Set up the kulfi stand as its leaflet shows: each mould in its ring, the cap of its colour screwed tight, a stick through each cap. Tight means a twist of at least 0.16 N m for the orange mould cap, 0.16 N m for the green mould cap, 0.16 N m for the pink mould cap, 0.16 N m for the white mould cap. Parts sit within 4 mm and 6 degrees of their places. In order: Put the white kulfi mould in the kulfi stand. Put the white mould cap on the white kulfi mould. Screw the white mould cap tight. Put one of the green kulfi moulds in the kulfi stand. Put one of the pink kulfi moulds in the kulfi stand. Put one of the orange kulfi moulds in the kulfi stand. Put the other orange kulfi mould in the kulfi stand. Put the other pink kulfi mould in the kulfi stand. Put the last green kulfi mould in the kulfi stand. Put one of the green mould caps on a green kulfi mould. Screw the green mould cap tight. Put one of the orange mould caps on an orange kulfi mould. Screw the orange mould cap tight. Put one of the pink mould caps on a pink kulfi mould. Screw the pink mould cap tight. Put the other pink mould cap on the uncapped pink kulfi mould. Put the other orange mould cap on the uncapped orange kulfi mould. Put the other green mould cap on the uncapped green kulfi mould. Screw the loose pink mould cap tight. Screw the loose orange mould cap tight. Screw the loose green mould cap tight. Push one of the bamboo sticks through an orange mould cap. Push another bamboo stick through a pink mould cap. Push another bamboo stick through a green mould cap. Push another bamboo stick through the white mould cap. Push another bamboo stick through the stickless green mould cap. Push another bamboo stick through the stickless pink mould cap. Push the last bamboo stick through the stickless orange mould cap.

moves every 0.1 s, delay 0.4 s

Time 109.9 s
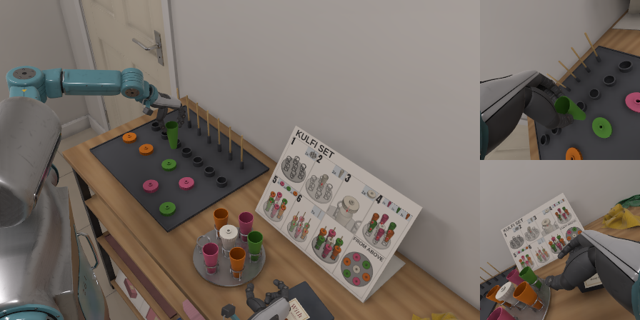C542 R516738401482534592598500519029t515516624i515577625m506543574e474707287 L449734546500600501420500440035t515480624i522430626m504430625e358677516

L518501446500497500500
L518500446500497500500e541511504
L517500446499497500500
L517500446499497500500
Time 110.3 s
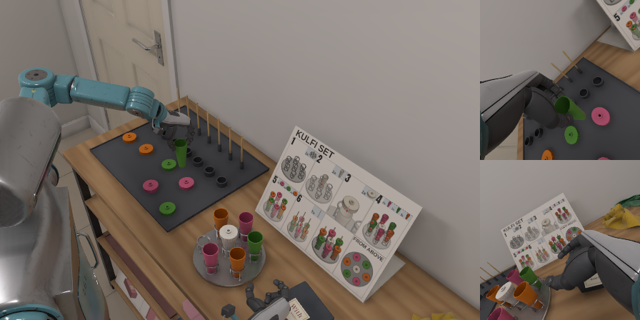C542 R516738401482534592598500519029t515516624i515577625m506543574e474707287 L458734523500600500423500436035t515480624i522430626m504430625e366679519

L516501445500497501500
L515500445500498501500
L514500445500498500500e559511482
L514500445500497500500e559510477
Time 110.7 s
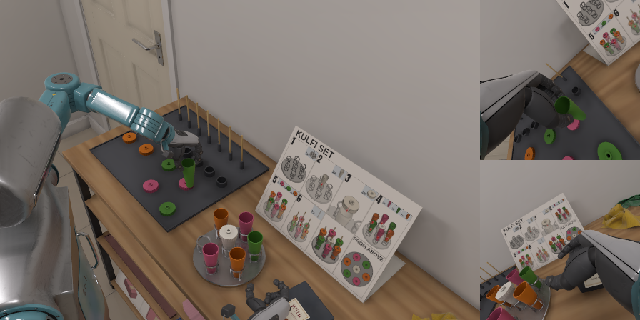C542 R516738401482534592598500519029t515516624i515577625m506543574e474707287 L465734500501600500426501433035t515480624i522430626m504430625e383684520

L513501446500497500500e558505471
L511501450e551495471
L509500458500498500500t503486498e542488474
L506500470e530486479
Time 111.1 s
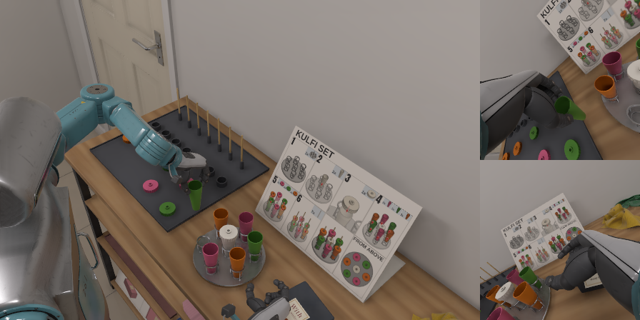C542 R516738401482534592598500519029t515516624i515577625m506543574e474707287 L472734477500600500429500430035t515480624i522430626m504430625e407690516

L504500481e518486487
L502500491e508491494
hold
hold
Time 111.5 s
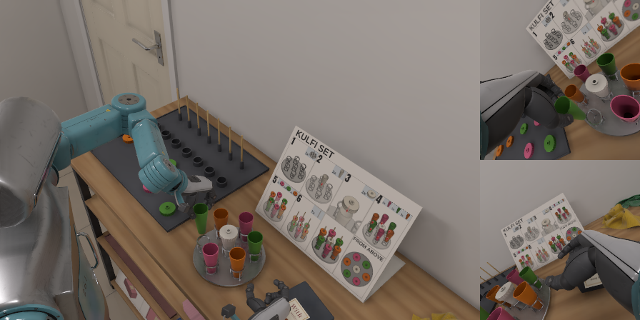C542 R516738401482534592598500519029t515516624i515577625m506543574e474707287 L477734456501600500431501427035t515480624i522430626m504430625e429689504

hold
L500502501499500500500
L500505501t500486497e499496502
L500510502499500500500e499494501
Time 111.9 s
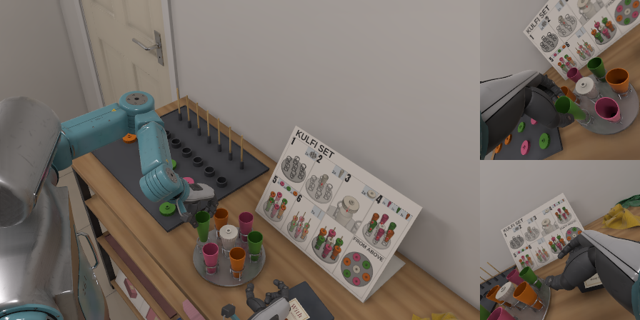C542 R516738401482534592598500519029t515516624i515577625m506543574e474707287 L478734451500600500432501427035t516480625i521430626m504431625e434685500

L500513502e498499502
L500516501499500500500e498506501
L499518500e499509500
L500515500
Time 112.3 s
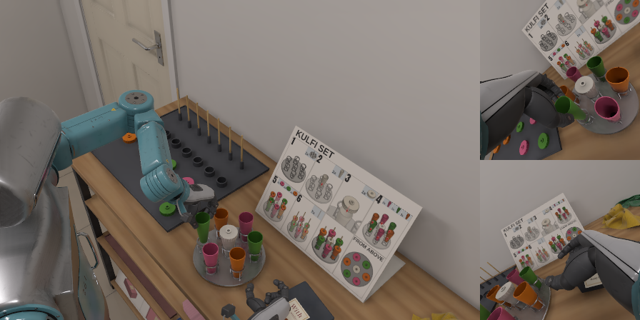C542 R516738401482534592598500519029t515516624i515577625m506543574e474707287 L478736451500600499432500427035t516480625i521430626m504431625e434685501

L500510500
L500505500
hold
hold
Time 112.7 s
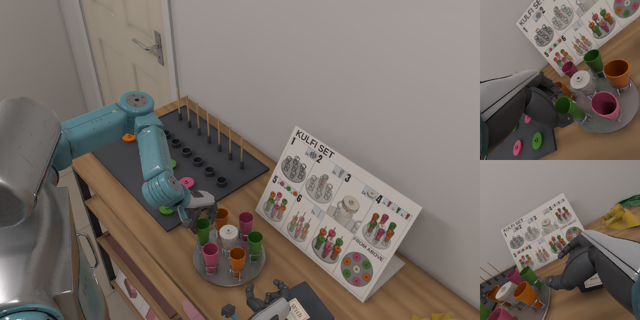C542 R516738401482534592598500519029t515516624i515577625m506543574e474707287 L478743451500600498432499427035t515480625i521430626m504431625e433686501

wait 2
L500501500
L500502500
L501503500
L501503500
L500504500
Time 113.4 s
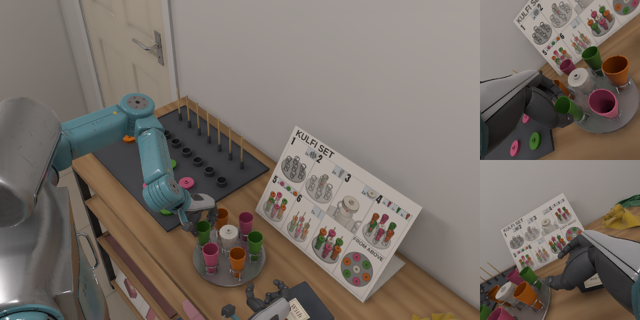C542 R516738401482534592598500519029t515516624i515577625m506543574e474707287 L478745451500600498432499427035t515480625i521430626m504431625e433688501

L500504500
L500503500
hold
hold
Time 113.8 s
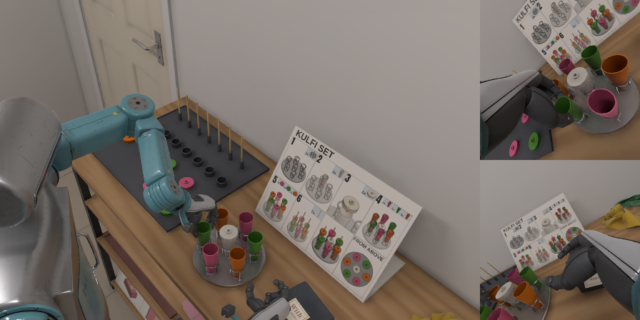C542 R516738401482534592598500519029t515516624i515577625m506543574e474707287 L478746451500600498432499427035t515480625i521430626m504431625e433689501

Lt501493499i500505499m500502500
Lt501500500i500501500m500501500
Lt500501500i500499500m500499500
Lt500501500i500498500m500498500
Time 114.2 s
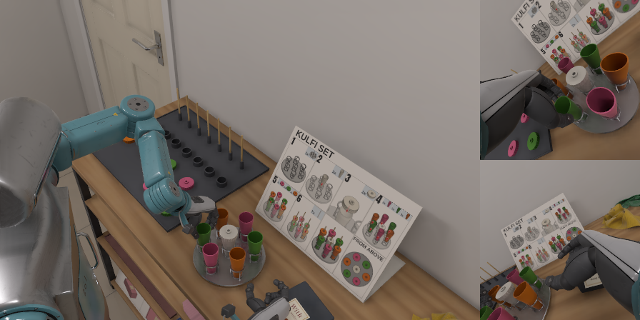C542 R516738401482534592598500519029t515516624i515577625m506543574e474707287 L478747451500600498432499427035t515480625i522430626m504430626e433689501

Lt500501500i500497500m500497500
Lt500502500i500497500m500497500
Lt500506500i500493500m500493500
Lt500504500
Lt500502500m500495500
hold
R500501502500499499500 L500497500t500499500i499500500
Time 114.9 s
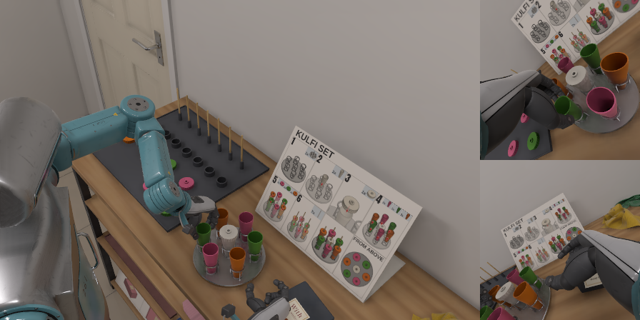C542 R516738401482534592598500519029t515516624i515577625m506543574e474707287 L478747451500600498432499427040t515482625i522427626m504428626e433689501

R501503507499497499500 L500493500
R502506515499494500500 L500486500
R504508524498491500500 L500478501
R505511531497488499500 L499477506500504500500
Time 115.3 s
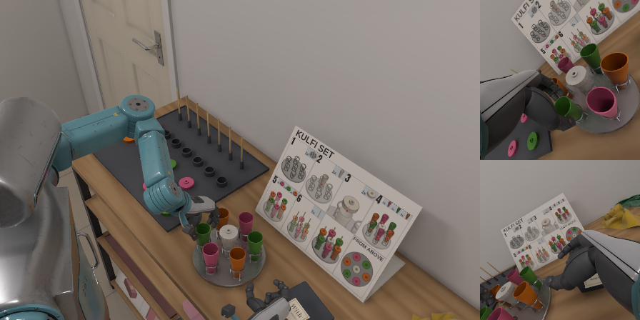C542 R516738401482534592598500519029t515516624i515577625m506543574e474707287 L478747451500600498432499427050t515486625i522421626m504421626e433689501

R506513537497485499500 L498482513500510500500
R506515541497483499500 L495493523500516500500t500505500i500495500m500495500e467488525
R506515543496483498500 L491506531500522500500
R505514540496485498500 L486517536500527500500m500495500
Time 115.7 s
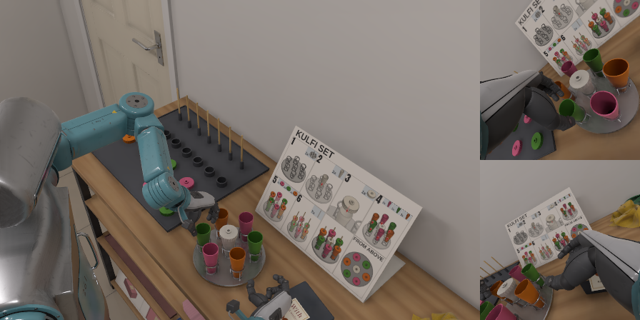C542 R517740407474536590596500527029t515516624i515577625m506543574e479706293 L478741452500600498432499427049t515485625i521421626m504421626e433687501

R504513535497487498500 L481523537500530500500
R504510527498490498500 L476525536501530500500
R503507518498493499500 L472524534501530499500
R502503510499497499500 L468524532500529500500
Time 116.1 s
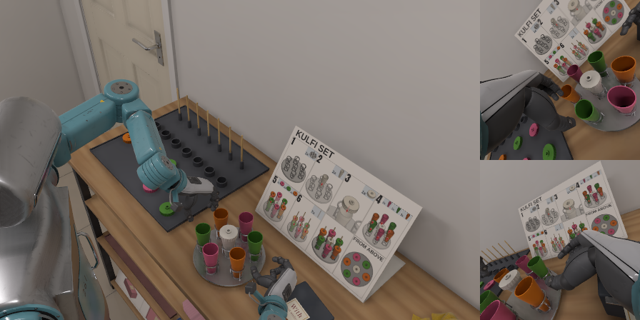C542 R519746423454540580587500550029t515516624i515577625m506543574e488702314 L476738460500600499417499444056t515488625i521418626m504418626e419682511

R501501504 L465523530500528500500
R501501501500500500500 L466521526500525500500
L469518521500522500500
L475514516500517500500
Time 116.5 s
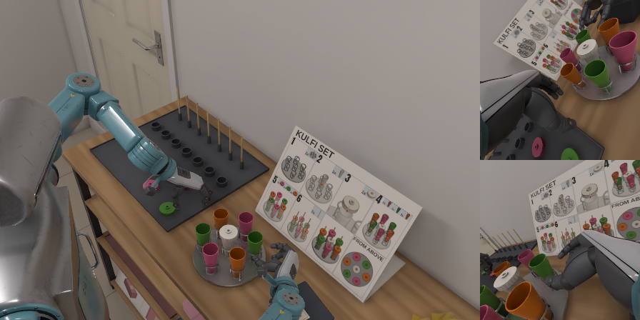C542 R520751435443543570578500563029t515516624i515577625m506543574e490702333 L466748475500600500401500485059t515490625i521416626m504416626e389684520

L483509511500511499500
L491505506500507500500
L496502503
hold
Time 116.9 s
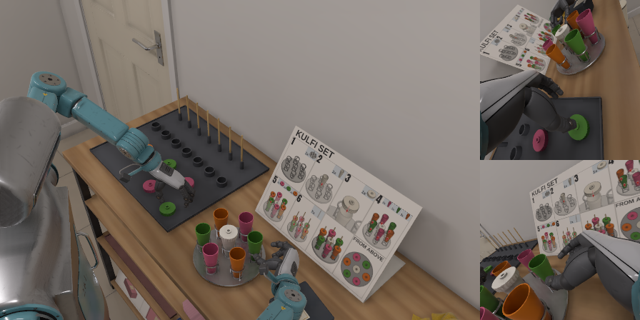C542 R520751436443544569577500564029t515516624i515577625m506543574e490703335 L452757487499600500402499521059t515490625i521416626m504416626e367682519

L500500500
hold
hold
L500504500
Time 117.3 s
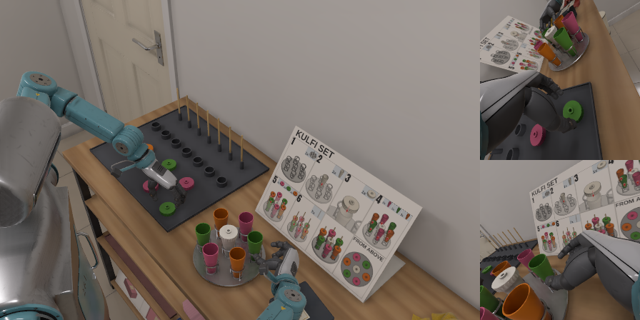C542 R520751436443544569577500564029t515516624i515577625m506543574e490703335 L447760490500600500405500533059t515490625i521416626m504416626e362682518

L500509500t500499500i500501500m500502500
L499515500t500496500
L499517500t500492499i500503499m500503499
L500515500t500499500i500499500m500501500
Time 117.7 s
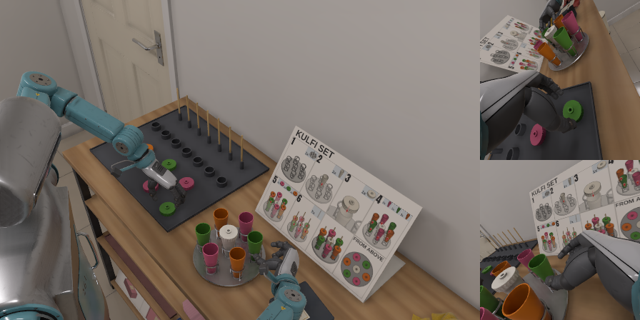C542 R520751436443544569577500564029t515516624i515577625m506543574e490703335 L447760490500600500405500533059t515490625i521416626m504416626e362682518

L500510500t500502500i500500499
hold
Li500501500
L500500500
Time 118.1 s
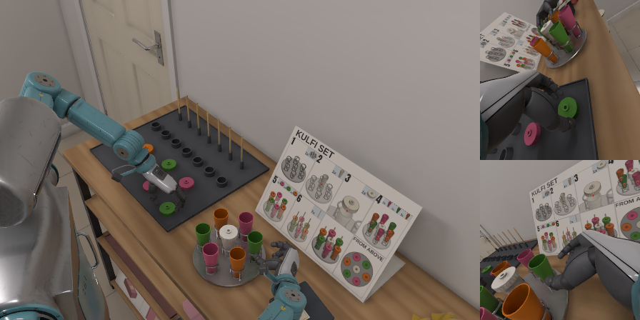C542 R520751436443544569577500564029t515516624i515577625m506543574e490703335 L447765490500600500405500533054t515487625i521417626m504418625e364683518

Lt500495500i500505501m500505500
Li500505500
Li500505500m500505500
Lt500496500i500505500m500506500
Lt500496500i500505500m500506500
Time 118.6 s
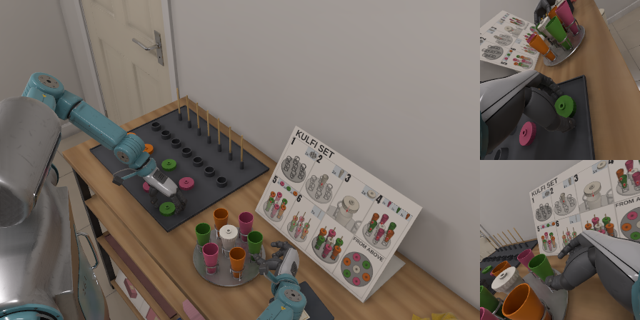C542 R520751436443544569577500564029t515516624i515577625m506543574e490703335 L447768490500600500405500532056t515488624i521418625m504418626e366683519

Lt500501500i500501500m500502500
Lt500495499i500502499m500501499
Lt500489499i500505499m500502499
Lt501485498i500508499m500503499
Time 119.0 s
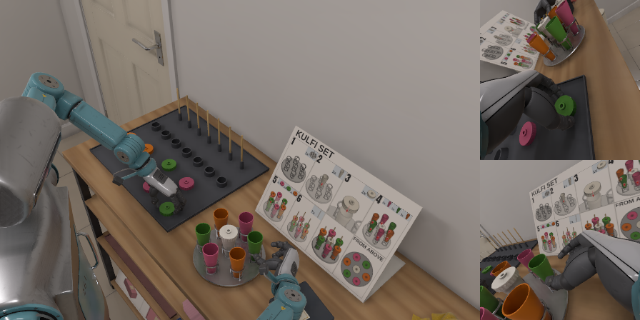C542 R520751436443544569577500564029t515516624i515577625m506543574e490703335 L447768490500600500405500532046t515484625i521423626m504423626e366683519

Li500508499m500504499
Lt501486498i500510499m500506499
R499501501 L500497500
R497502503 L500492500
R493504507 L500483500
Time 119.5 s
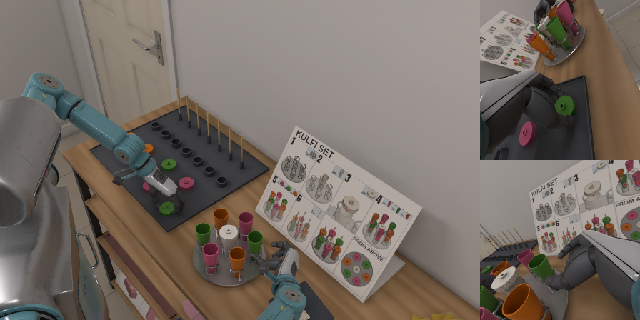C542 R520751436443544569577500564029t515516624i515577625m506543574e490703335 L447768490500600500405500532043t515483625i521425625m504425625e366683519

R490507511 L500473500
R490508512 L501465499
R491508511 L504459498
R492506509 L509461494
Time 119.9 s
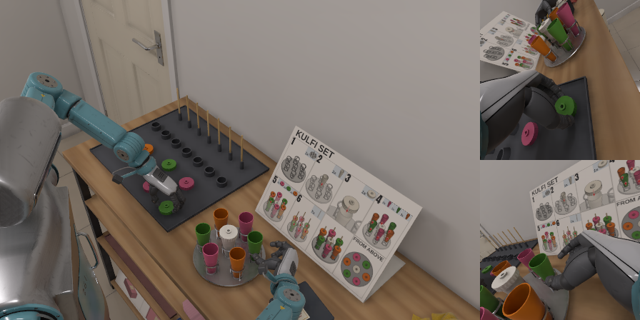C542 R519752437443544569577500564029t515516624i515577625m506543574e490703335 L447765490500600500405500533042t515483625i522426626m504426626e365683518

R495504506 L517468488
R497502503t500505500i500496500 L528477481
L538485474
Rt500505500i500496500 L544490470e556501508
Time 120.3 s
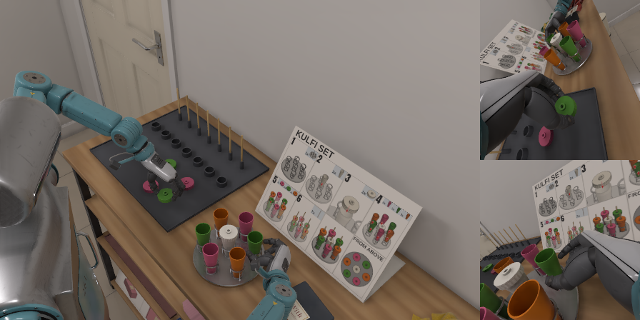C542 R515755442442544569577500564029t515516624i515577625m506543574e489705338 L448750489500600500405500532042t515483625i522426626m504426626e360680517

Rt500504500i500496500 L546493468e561498503
R500500500t500504500i500496500 L546493468e561496498
Rt500504500i500496500 L546494468
Rt500504500i500496500 L545494469500498499500
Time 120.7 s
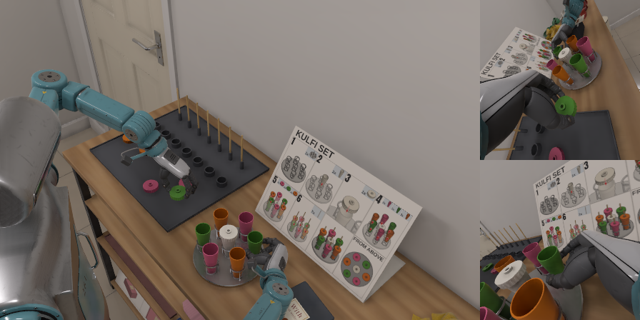C542 R514756443443544569577500564024t515520624i515574625m506543574e488706339 L461741480499600500405499533042t515483625i522426626m504426626e371681520

Rt499500500i500500501 L542494470500494499500
R500501500t500508498i501492498m500500499 L537495474500486499500
R500502500t501517495i502483495m500500497 L532496478500477499500
R500502500t502523493i503477493 L526497482500469499500e541499477
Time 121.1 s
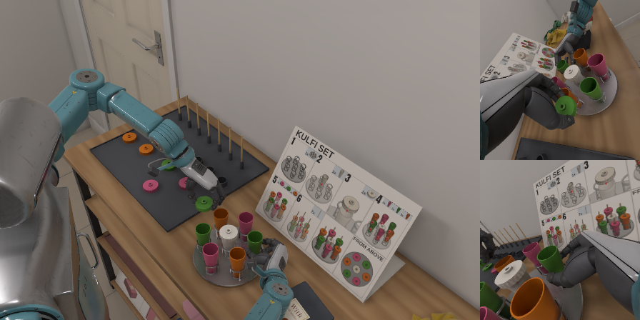C542 R514756443443544569577500564019t515523625i515570625m507543574e488706339 L480738467499600500405499532042t515483625i522426626m504426626e398680519

Ri503479493m500500497 L521497485500462499500
Rt502523493i503478493m500500497 L519497487500457499500
Rm500500497 L519498487500455500500
R500501500m500500497 L518498488501455500500e542500456
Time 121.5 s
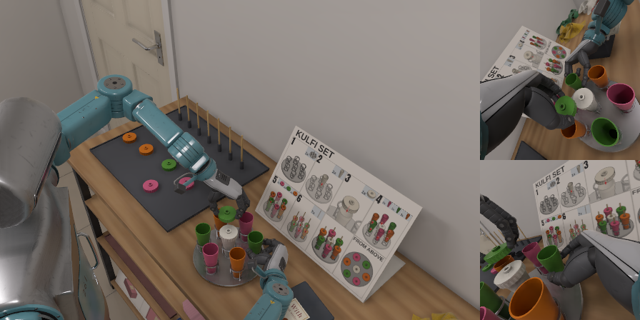C542 R514756443443544569577500564016t515525624i515568625m507543572e488707339 L496736456499600500400499507042t515483625i522426626m504426626e418680512

L518498488501455500500e538500453
Rm500500497 L517499488501457500500e533503451
L515502489501460500500e527505452
L513505491501467500500e520499458
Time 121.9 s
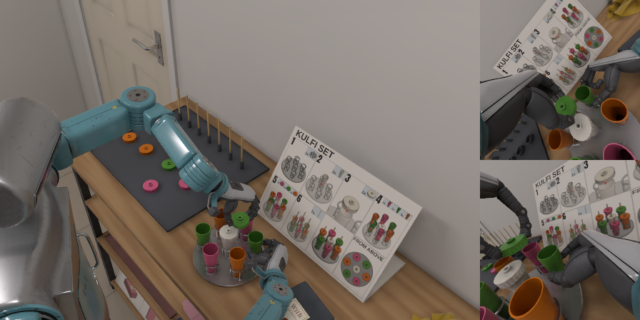C542 R514756443443544569577500564015t516526624i515568625m507543568e488707339 L504735450500600499415499448042t515483625i522426626m504426626e436681498

Rm500501498 L509508493500476500500e514499467
L506508496500485500500
L503508499500493500500
L501506500
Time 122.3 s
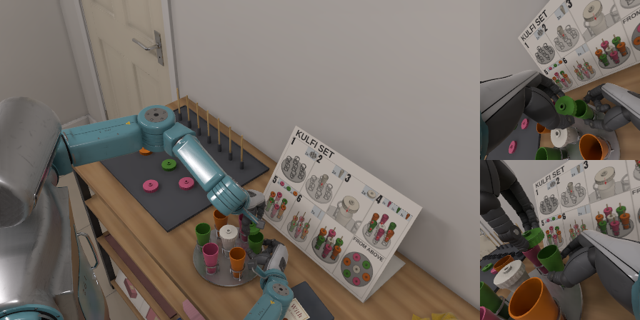C542 R514756443443544569577500564015t516526624i515568625m507544565e488707339 L511735445500600500460500408042t515483625i522426626m504426626e451682478

hold
L500501500
hold
Lt502485497i498509498
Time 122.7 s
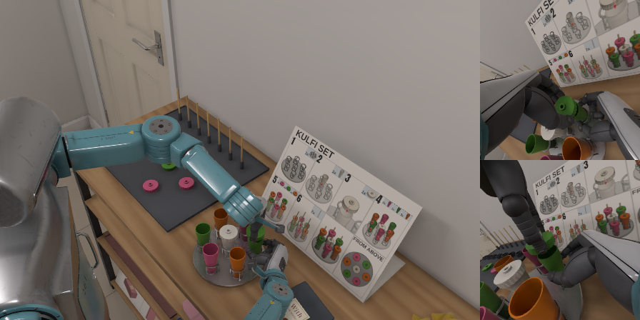C542 R514756443443544569577500564016t516526624i515568625m507544564e488707339 L513738444500600500478500402042t515483625i522426626m504426626e455682468

L500501501
L500503501499500499500
L501505502498500499500
L501507502497500499500
L501508502498500499500
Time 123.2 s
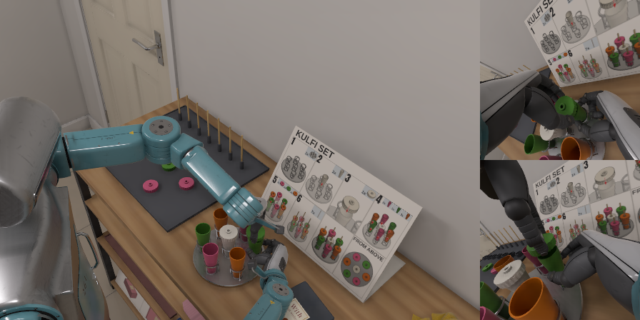C542 R514756443443544569577500564016t516526624i515568625m507545564e488707339 L513739444500600500478500402042t516483625i521426626m504426626e455683468

Rt501522493m500501499 L500508501499500499500
L500506500
L500505500
L501503500500506500500t500486498
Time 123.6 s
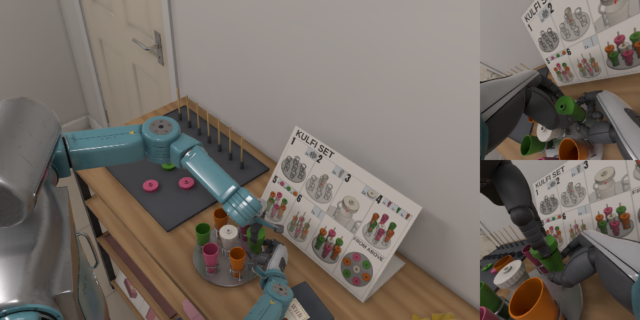C542 R514756443443544569577500564016t516526624i515568625m507545564e488707339 L513741445501600497478497402042t516483624i520425625m504426626e454684470

L501502500500517500500
L501501501500532500500e490493526
L500502500500546501500
L500502500500554501500e479492540
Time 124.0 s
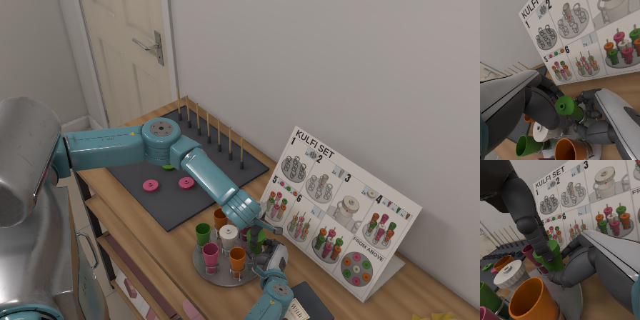C542 R514756443443544569577500564016t516526624i515568625m507545563e488707339 L514743444502600497477497403042t516483624i520426625m504426625e454686470

L500502500500557500500
L500502499499557500500
L499502499499557500500t499486498i501508499m501504499e477497530
L499502499500554500500e483492521
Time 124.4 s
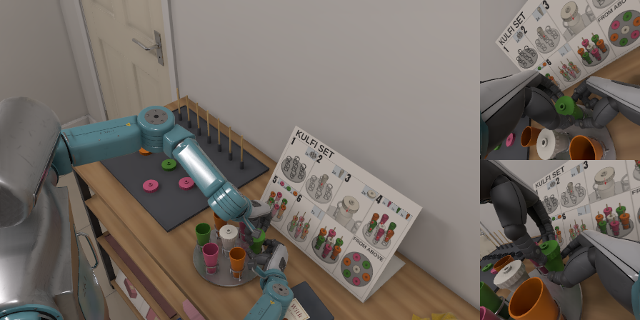C542 R514756443443544569577500564016t516526624i515568625m507545563e488707339 L514744444499600496432497427042t516483624i520426625m504426625e450683480

L499502500500548500500
L500502500499543500500t499485498
L500502501499540500500
L500502501500540500500
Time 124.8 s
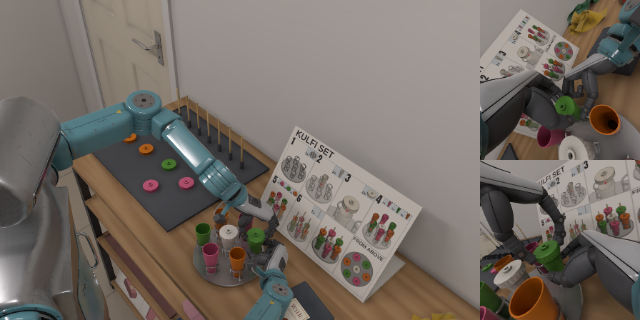C542 R514756443443544569577500564016t516526624i515568625m507545563e488707339 L513744444496600498400496500042t516483624i521426625m504426625e440682494

L500501500500540500500
L500501500500545500500e512531480
Rt500522494 L499502500500550500500t499487498
L498502500499546501500t499494499i499504499m500502499
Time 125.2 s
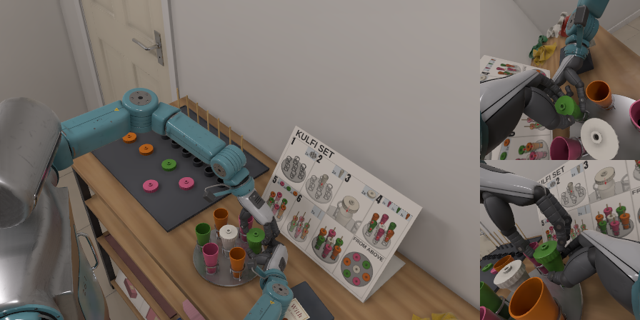C542 R514756443443544569577500564016t516526624i515568625m507545563e488707339 L513744444496600501419496558042t515483625i521426626m504426625e437682497

L499502500500537501500t500501500i500499500m500500499
L500502500500523500500t500501500m500499500
Lt500502500i500498500m500498500
Lt500502500i500498500m500497501
